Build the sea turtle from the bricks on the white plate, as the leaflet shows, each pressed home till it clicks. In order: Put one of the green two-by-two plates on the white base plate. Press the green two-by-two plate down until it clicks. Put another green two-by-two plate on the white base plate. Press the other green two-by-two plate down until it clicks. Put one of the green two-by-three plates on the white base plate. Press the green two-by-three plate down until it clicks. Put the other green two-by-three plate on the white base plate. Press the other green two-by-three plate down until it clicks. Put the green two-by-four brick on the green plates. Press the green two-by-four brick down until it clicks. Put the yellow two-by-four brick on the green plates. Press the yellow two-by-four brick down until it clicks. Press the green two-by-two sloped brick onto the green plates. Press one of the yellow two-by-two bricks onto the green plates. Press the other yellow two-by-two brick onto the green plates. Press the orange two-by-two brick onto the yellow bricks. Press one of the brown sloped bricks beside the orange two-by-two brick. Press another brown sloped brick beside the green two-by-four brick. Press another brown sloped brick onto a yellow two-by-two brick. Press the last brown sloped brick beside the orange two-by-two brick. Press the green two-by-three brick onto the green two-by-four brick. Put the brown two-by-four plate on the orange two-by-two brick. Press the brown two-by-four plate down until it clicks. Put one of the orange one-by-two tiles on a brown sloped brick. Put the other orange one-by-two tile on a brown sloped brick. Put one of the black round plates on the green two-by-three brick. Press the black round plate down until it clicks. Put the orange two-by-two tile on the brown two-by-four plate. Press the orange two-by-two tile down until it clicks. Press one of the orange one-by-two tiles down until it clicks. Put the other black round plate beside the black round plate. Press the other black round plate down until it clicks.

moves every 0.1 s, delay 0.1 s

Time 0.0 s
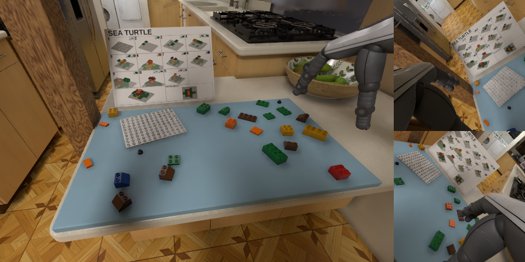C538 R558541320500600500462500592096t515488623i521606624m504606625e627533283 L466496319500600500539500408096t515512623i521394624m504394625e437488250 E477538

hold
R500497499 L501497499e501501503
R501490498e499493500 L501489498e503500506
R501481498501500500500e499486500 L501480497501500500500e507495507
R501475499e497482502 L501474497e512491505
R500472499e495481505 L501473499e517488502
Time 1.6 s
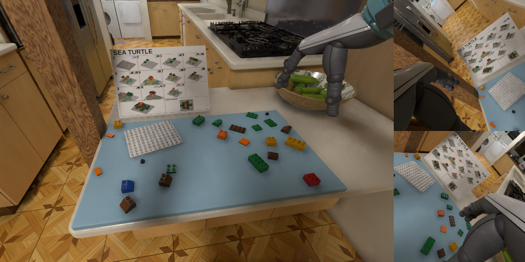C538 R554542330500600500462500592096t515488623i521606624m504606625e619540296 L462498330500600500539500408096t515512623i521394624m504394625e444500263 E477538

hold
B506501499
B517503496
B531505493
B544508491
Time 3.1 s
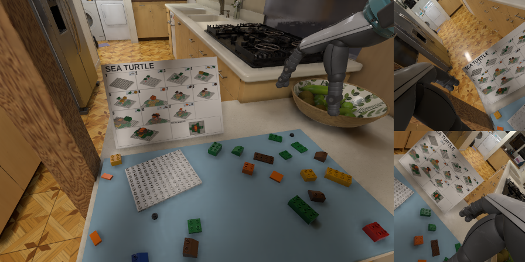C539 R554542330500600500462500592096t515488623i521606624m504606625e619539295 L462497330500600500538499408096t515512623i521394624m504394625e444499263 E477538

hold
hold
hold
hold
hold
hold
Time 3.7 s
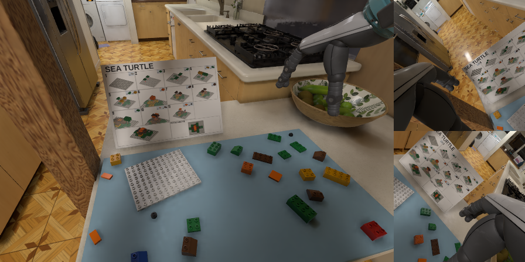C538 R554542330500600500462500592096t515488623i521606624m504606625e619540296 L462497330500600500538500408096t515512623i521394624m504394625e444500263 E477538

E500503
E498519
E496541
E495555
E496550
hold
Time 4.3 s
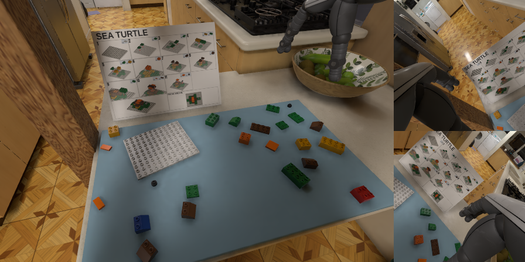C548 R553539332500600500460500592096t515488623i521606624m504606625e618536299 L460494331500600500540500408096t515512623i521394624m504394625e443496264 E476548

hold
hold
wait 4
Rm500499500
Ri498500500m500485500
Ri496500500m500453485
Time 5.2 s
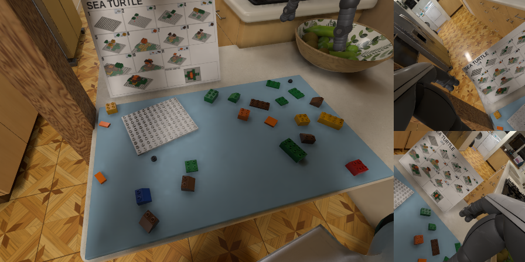C552 R552537334500600500460500591096t515488623i521606624m504606625e617535301 L460492332500600500540500409096t515512623i521394624m504394625e443495264 E476552

Ri495500500m501445465
Rm502457453
Ri498500500m502481463
hold
hold
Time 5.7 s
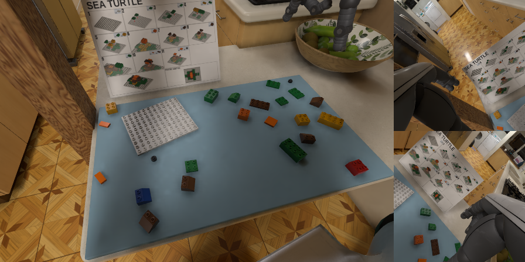C552 R552537334500600500460500591072t515488623i516604624m506545581e617535301 L460492332500600500540500409096t515512623i521394624m504394625e443495264 E476552

hold
R506505508t500505501i499495501 L490501496500501500500
R513511517t500511501i499489501 L480502491500503500500e470505498
R520522526500499500500t500512501i500488501 L467507482500505500500e447507491
R525533531t500511499i500487495 L460513471500506500500e433512484
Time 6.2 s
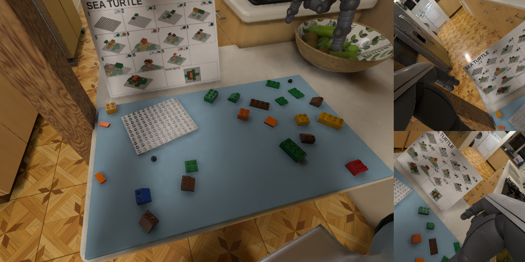C552 R555539337500600500460500591064t515493624i515600625m506543574e620535298 L456493330500600500539500408096t515512623i521394624m504394625e437496264 E476552

R526542533500499500500t500511494i500487488 L456520464500507500500e427515474
R525547532501499500500t500512486i501487483 L456524462499507500500e431513463
R524552530501499500500t500511484i501490487 L457526462499507499500e437510453
R521555526t501509488i501497494 L458527461499507499500e444509445
R518557522501499500500t500505494i500498499 L459529461499507500500e452512443
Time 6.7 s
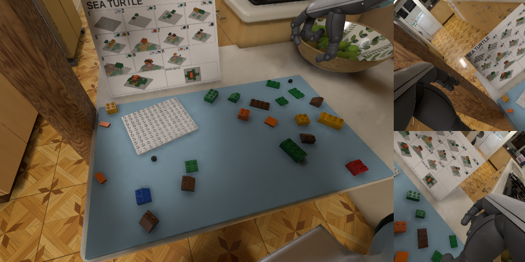C552 R568562353500600499458501591033t516513613i516578609m506543574e628534284 L434503312500600501527501404096t515512623i521394624m504394625e402502249 E476552

R515559519t500502498i500499499 L460531462499507500500e460520448
R511558514t500501499i500499500 L462533463499507499500
R507554510 L463535464499506499500
R504546506 L464536465500506500500
R502538503 L465538465500506500500
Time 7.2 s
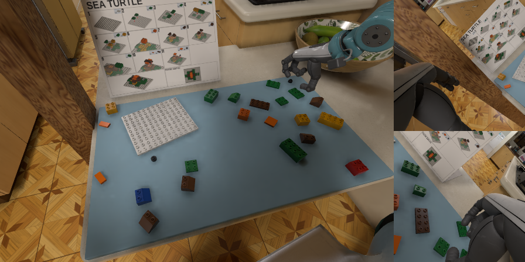C552 R575591362500600500457500590027t516518607i516576608m506543574e629535283 L413520292500600500515500401096t515512623i521394624m504394625e381515221 E476552

R501529502 L467541466499506500500
R501522501 L469544468499505500500
R501513500 L472546470499504500500
L474549471500504500500
L477551473500504500500
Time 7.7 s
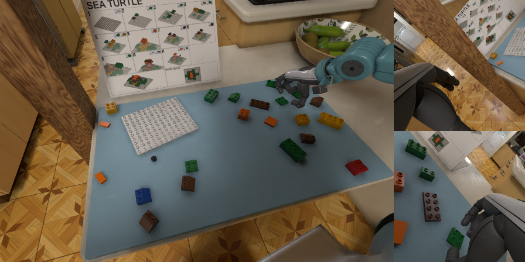C552 R576606363500600500457500590026t516518606i516576608m506543574e628538286 L396543275500600500505500400096t515512623i521394624m504394625e375531192 E476552

L481553476500504500500
L485553481
L489550485500502500500
L493544489
L497537492
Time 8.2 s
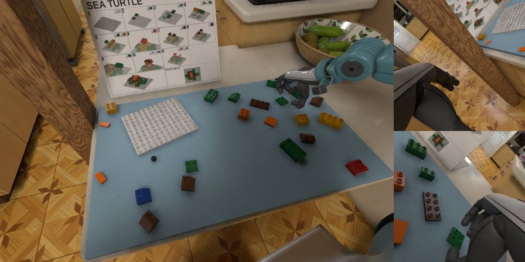C552 R576606363500600500457500590026t516518606i516576608m506543574e628538286 L387570263500600500499500400096t515512623i521394624m504394625e383536169 E476552

L499529495e504502492
L500523497e502504497
L499513499
hold
hold
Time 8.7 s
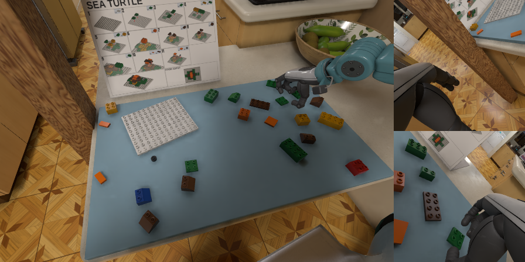C552 R576606363500600500457500590026t516518606i516576608m506543574e628538285 L386584261500600500498500400096t515512623i521394624m504394625e385536165 E476552

hold
R501502508
R502505515
R502512517
R501517514
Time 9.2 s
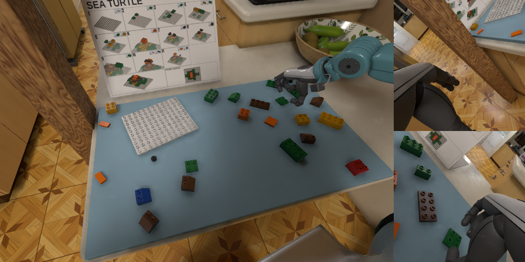C552 R576607367500600500457500590026t516518606i516576608m506543574e627539287 L386584261500600500498500400096t515512623i521394624m504394625e385536165 E476552

R501518508
R501515503500500501500
R501510500
R500507499500500500500
hold
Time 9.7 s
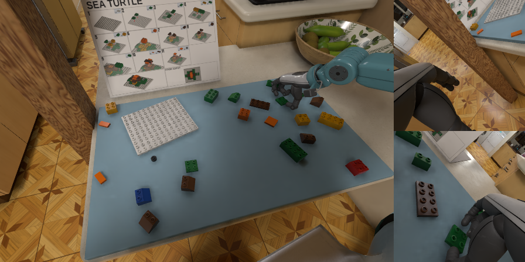C552 R577614370499600500457500590026t516518606i516576608m506543574e625543291 L386584261500600500498500400096t515512623i521394624m504394625e385536165 E476552

hold
R500500500
hold
Rt500503500i500497500
Rt501505500i501495500
Ri501495500
Ri501495500
Ri500495500
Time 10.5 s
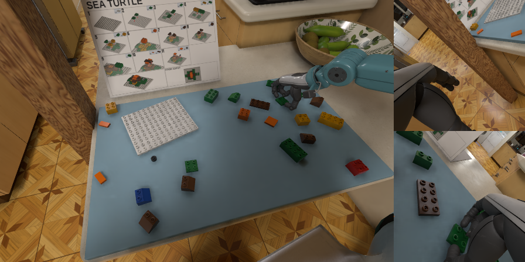C552 R577615370500600500457500590020t517522606i517571608m506543574e625544291 L386584261500600500498500400096t515512623i521394624m504394625e385536165 E476552

Rt500501500i500495500
Rt500503500i500495500
Rt500501500i500499500
Rt500501499i501498499m500500499
Rt500504498i501496497m500500497
Rt500506498i501494497
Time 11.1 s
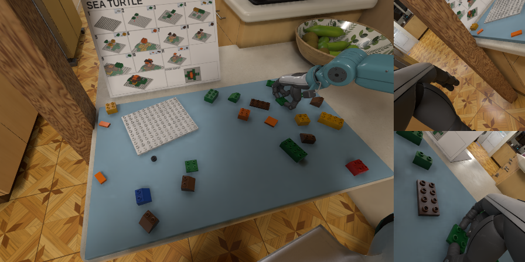C552 R577615370500600500457500590016t517524607i517567608m506543574e625544291 L386584261500600500498500400096t515512623i521394624m504394625e385536165 E476552

R500498500m500500497
R500494500t500506498i501492497m500500497
R500489500m500500497
R500485500m500500497
R500484501
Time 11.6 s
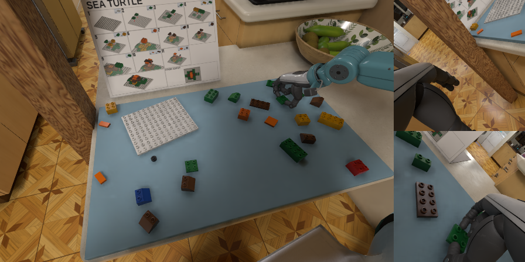C552 R577613370500600500457500590015t517525607i517567608m506543569e625543290 L386584261500600500498500400096t515512623i521394624m504394625e385536165 E476552

R500486501m500500497
R500492500
Rm500500497
hold
hold
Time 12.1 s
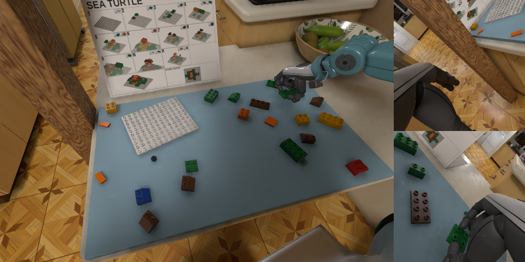C552 R577607370500600500457500590015t517525607i517567608m506543565e626541290 L386584261500600500498500400096t515512623i521394624m504394625e385536165 E476552

R490497497500496500500m500501498
R479494493500490500500
R464493488499484500500
R453495483499480500500
R446496481499477501500
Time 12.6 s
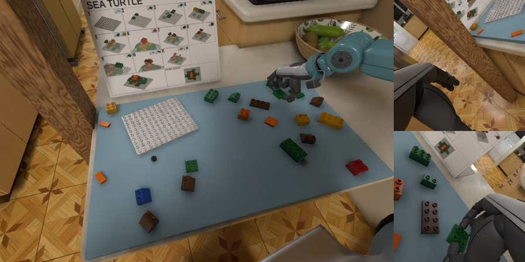C552 R568605367500600499445500584016t517525607i517567608m506544563e624543291 L386584261500600500498500400096t515512623i521394624m504394625e385536165 E476552

R443497480499475501500e485512519
R442498480499474501500
R442498480499474500500
R442499479499475500500
R442499480499475500500
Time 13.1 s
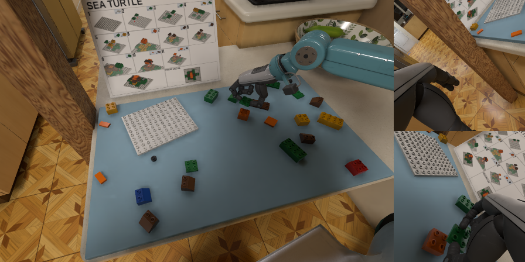C552 R538604357500600498414501551016t517525607i517567608m506544563e615550302 L386585261500600500498500400096t515512623i521394624m504394625e385536165 E476552

R442500480499475500500
R442500480499475500500e458513527
R442501479499475500500e454510525
R443500480499475500500e450510522
R444501480499476500500e447509519
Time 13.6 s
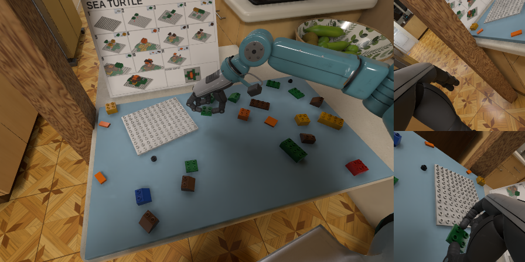C552 R508604346502600496400502507016t517525607i517567608m506544563e594558316 L386584261500600500498500400096t515512623i521394624m504394625e385536165 E476552

R447502481500477500500
R451502483500479500500
R456502485500481500500
R462503486499483500500
R468504488500486500500
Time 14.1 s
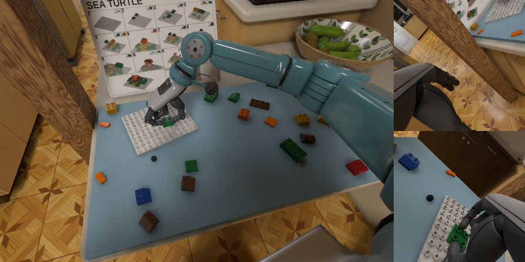C552 R478605336504600497407502464016t517525607i517567608m506544563e562562324 L386584261500600500498500400096t515512623i521394624m504394625e385536165 E476552

R474505491500489500500
R480506493500492500500
R489507496500495500500
R497508499
R500506501
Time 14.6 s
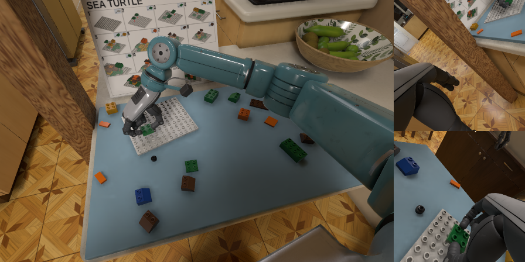C552 R468607332505600497414502449016t517525607i517567608m506544563e551563323 L386584261500600500498500400096t515512623i521394624m504394625e385536165 E476552

hold
R500501500
hold
hold
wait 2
Ri501493498m500501500
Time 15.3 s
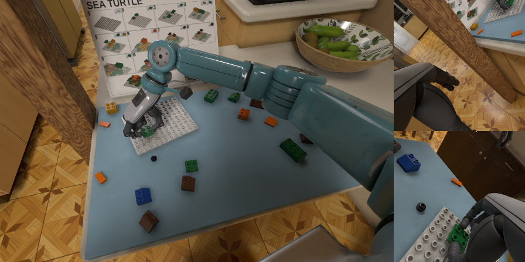C552 R468609332505600497414502449016t517525607i517567608m506544563e551563322 L386584261500600500498500400096t515512623i521394624m504394625e385536165 E476552

R500501500499501500500
R500502500
R500506500
R499509500
R500508500500500499500
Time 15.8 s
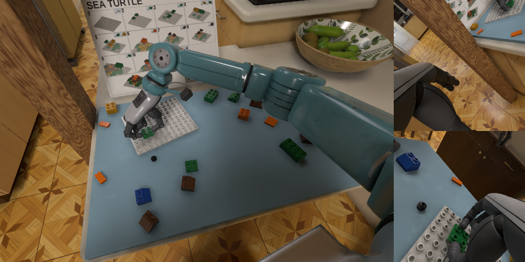C552 R468611332505600496413502450016t517525607i517567608m506545563e551564322 L386584261500600500498500400096t515512623i521394624m504394625e385536165 E476552

R500505500
R500503500
R501503500
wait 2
R500501500t500503499i501496499
R500500500t500500501i500499500
Rt500499500i500501500
R500499500t500498500i500502500
